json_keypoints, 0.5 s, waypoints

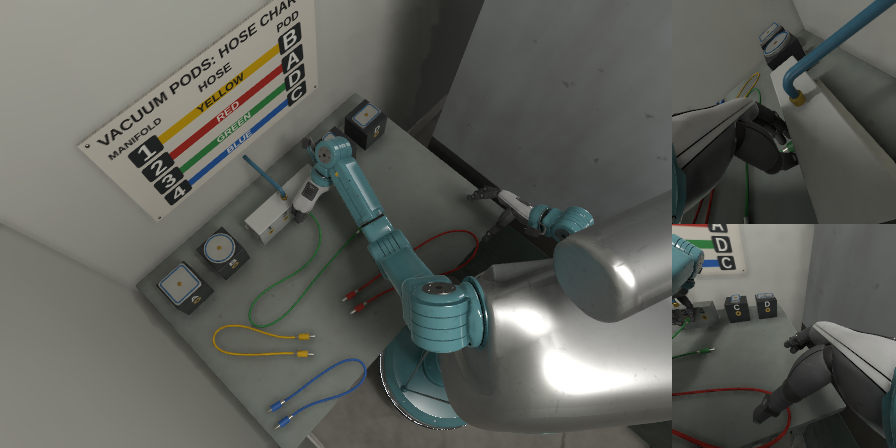R 323 14 131, -6 63 -77, 100 8 -1, 96, tips 15 -12 123, 21 106 124, 4 106 125. L 423 455 55, 7 1 -100, 76 -65 5, 24, tips 15 -28 125, 24 -66 126, 7 -66 125. Base. Camera -52 426 1181, 35 -4 -94, -10 -100 1
{"right": {"points": [330.4, -61.8, 223.7, 265.4, 9.4, 131.6, 381.0, 18.6, 130.2], "thumb": [15.0, -11.9, 123.1], "index": [21.2, 105.6, 124.2], "middle": [4.0, 106.2, 125.3]}, "left": {"points": [413.7, 454.2, 174.4, 439.2, 440.7, 55.9, 406.1, 469.0, 53.6], "thumb": [15.3, -27.8, 124.6], "index": [24.2, -66.4, 125.6], "middle": [7.3, -66.4, 125.4]}, "base": [0.0, 0.0, 0.000]}

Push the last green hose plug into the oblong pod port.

{"right": {"points": [330.5, -61.6, 223.6, 265.5, 9.6, 131.6, 381.1, 18.8, 130.2]}, "left": {"points": [383.4, 428.1, 202.3, 428.5, 431.3, 88.9, 394.7, 461.2, 85.3], "thumb": [15.2, -27.2, 124.6], "index": [23.9, -67.1, 125.5], "middle": [6.7, -66.7, 125.2]}, "base": [0.1, 0.1, 0.000]}
